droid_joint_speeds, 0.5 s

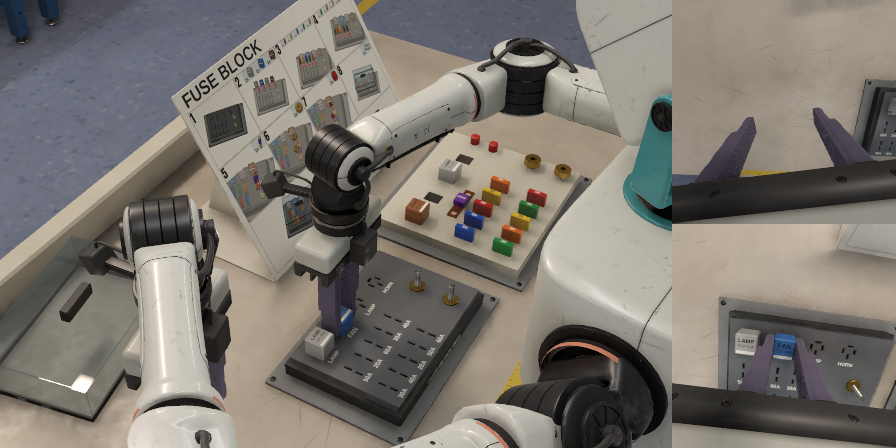R joints 85 5 -86 86 -95 93 74, 430 46 33, 0 0 -100, 12 -99 0, 27. L joints 137 67 -126 113 -71 91 60, 391 335 145, 0 -1 -100, 32 -95 0, 80. Torso joints 299. Base. Camera -100 726 953, 46 -59 -66, -79 -62 0

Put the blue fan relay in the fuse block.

[0.00, -0.01, 0.00, -0.01, 0.00, 0.00, 0.00, 0.67, -0.01, 0.00, 0.00, 0.00, 0.00, 0.00, 0.00, 0.37, 0.001, 0.000, 0.000, 0.000]
